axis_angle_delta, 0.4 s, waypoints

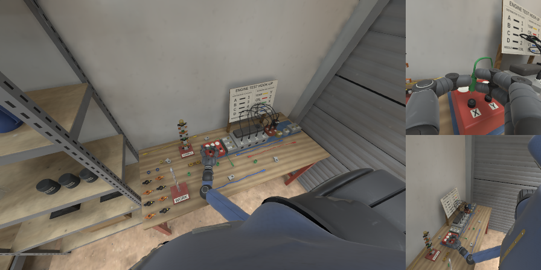R 721 -298 123, 91 -42 0, -42 -91 5, 4, tips 0 -14 157, 15 11 160, -15 13 160. Base. Camera 127 -31 1011, 62 -21 -75, -33 -94 0

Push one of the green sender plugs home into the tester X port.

position: -0.7 0.1 -1.0; rotation: -0.85 -0.52 -0.01 3.4; gripper: 0.0; thumb: 0.0 1.2 -0.8; index: 0.0 -1.1 -0.7; middle: 0.0 -1.2 -0.7
base: 0.0 0.0 0.0
